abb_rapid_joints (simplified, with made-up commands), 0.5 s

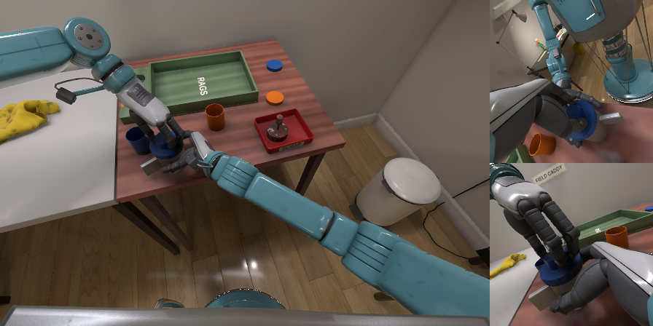R joints 39 1 -62 83 1 -29 100, 493 198 44, 2 90 -43, 100 -2 0, 82, tips 15 -2 124, 21 95 126, 4 96 126. L joints 97 45 -100 82 128 -72 -86, 493 201 100, 0 0 -100, 40 92 0, 30, tips 23 -27 124, 22 -72 125, 3 -71 125. Torso joints 252. Camera 161 1 513, 55 1 -84, 2 -100 0
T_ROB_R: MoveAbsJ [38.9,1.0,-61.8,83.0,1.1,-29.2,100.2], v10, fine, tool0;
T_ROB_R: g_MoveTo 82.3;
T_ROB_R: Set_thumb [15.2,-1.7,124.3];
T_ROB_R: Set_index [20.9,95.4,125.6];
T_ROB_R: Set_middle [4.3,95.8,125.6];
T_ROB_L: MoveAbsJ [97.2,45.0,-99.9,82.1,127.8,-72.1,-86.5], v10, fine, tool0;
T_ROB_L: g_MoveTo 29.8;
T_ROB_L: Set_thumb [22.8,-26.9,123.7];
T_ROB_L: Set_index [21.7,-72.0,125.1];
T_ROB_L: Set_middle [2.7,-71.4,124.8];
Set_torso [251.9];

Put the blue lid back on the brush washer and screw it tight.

T_ROB_R: MoveAbsJ [38.9,1.1,-61.8,83.0,1.2,-29.2,100.2], v10, fine, tool0;
T_ROB_R: Set_thumb [15.3,-1.8,124.0];
T_ROB_R: Set_index [20.9,95.9,125.0];
T_ROB_R: Set_middle [4.3,96.0,125.6];
T_ROB_L: MoveAbsJ [97.2,45.6,-100.0,82.9,127.4,-70.7,-85.3], v10, fine, tool0;
T_ROB_L: g_MoveTo 14.4;
T_ROB_L: Set_thumb [24.5,-61.6,108.8];
T_ROB_L: Set_index [19.9,-49.0,118.1];
T_ROB_L: Set_middle [4.2,-58.6,120.9];
